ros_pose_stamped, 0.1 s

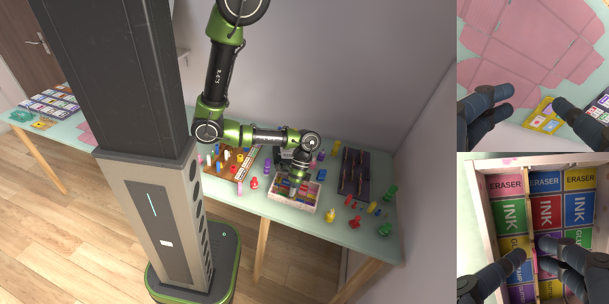R 85 -441 37, 12 -3 -99, 97 -22 12, 12, tips 0 -15 145, 12 14 147, -12 14 147. L 378 429 280, 17 23 -96, -28 94 17, 39, tips 0 29 145, 12 -27 146, -12 -27 146. Base. Camera -550 -319 792, 72 16 -67, 20 -98 -1
right_pose: {position: {x: 0.0848, y: -0.4411, z: 0.0366}, orientation: {x: 0.780, y: 0.623, z: 0.038, w: 0.050}}
right_gripper: {position: 0.0124}
right_thumb: {thumb_x: 0.0000, thumb_y: -0.0153, thumb_z: 0.1454}
right_index: {index_x: 0.0115, index_y: 0.0142, index_z: 0.1466}
right_middle: {middle_x: -0.0115, middle_y: 0.0141, middle_z: 0.1465}
left_pose: {position: {x: 0.3779, y: 0.4286, z: 0.2797}, orientation: {x: -0.133, y: 0.981, z: 0.101, w: 0.101}}
left_gripper: {position: 0.0391}
left_thumb: {thumb_x: 0.0000, thumb_y: 0.0287, thumb_z: 0.1452}
left_index: {index_x: 0.0115, index_y: -0.0274, index_z: 0.1461}
left_middle: {middle_x: -0.0115, middle_y: -0.0274, middle_z: 0.1461}
base: {forward: 0.0000, left: 0.0000, turn_left: 0.000}

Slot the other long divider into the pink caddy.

right_pose: {position: {x: 0.0870, y: -0.4446, z: 0.0647}, orientation: {x: 0.773, y: 0.631, z: 0.038, w: 0.049}}
right_gripper: {position: 0.0126}
right_thumb: {thumb_x: 0.0000, thumb_y: -0.0154, thumb_z: 0.1454}
right_index: {index_x: 0.0115, index_y: 0.0137, index_z: 0.1467}
right_middle: {middle_x: -0.0115, middle_y: 0.0137, middle_z: 0.1467}
left_pose: {position: {x: 0.3780, y: 0.4288, z: 0.2796}, orientation: {x: -0.133, y: 0.981, z: 0.102, w: 0.101}}
left_gripper: {position: 0.0392}
left_thumb: {thumb_x: 0.0000, thumb_y: 0.0290, thumb_z: 0.1453}
left_index: {index_x: 0.0115, index_y: -0.0278, index_z: 0.1462}
left_middle: {middle_x: -0.0115, middle_y: -0.0278, middle_z: 0.1462}
